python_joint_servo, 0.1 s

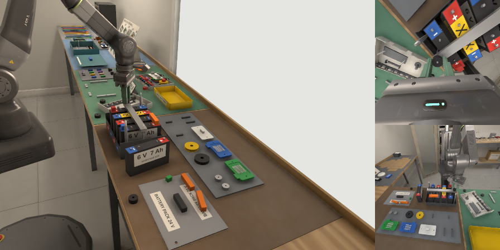R joints 4 34 100 0 46 -136, 480 -92 976, 0 0 -100, -74 -67 0, 26. Torso joints 519. Base. Camera -27 -1010 1433, 60 64 -48, 75 -66 8
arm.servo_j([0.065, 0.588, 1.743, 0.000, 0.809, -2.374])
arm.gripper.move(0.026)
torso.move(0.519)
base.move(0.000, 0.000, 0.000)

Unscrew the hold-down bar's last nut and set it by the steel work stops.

arm.servo_j([0.066, 0.584, 1.740, 0.000, 0.817, -2.873])
arm.gripper.move(0.000)
